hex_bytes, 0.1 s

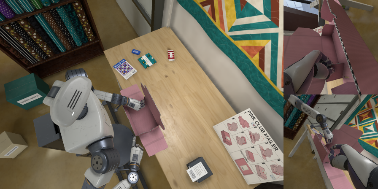R -65 1146 113, 8 84 54, 12 -54 83, 0, tips 33 78 95, 29 110 121, 5 41 64, -10 37 58, -22 37 55. L -27 1163 430, 53 69 49, -72 6 70, 0, tips 17 -42 123, 21 -55 126, 3 -51 125, -10 -39 116, -28 -49 110. Base. Camera 2021, -2 92 40, 100 2 0

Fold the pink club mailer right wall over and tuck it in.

7E47E67E4800800800FFF800800800800800800800800800800800800800800800800800800800800800FF3800800800800800800800800800800800800800800800800800800
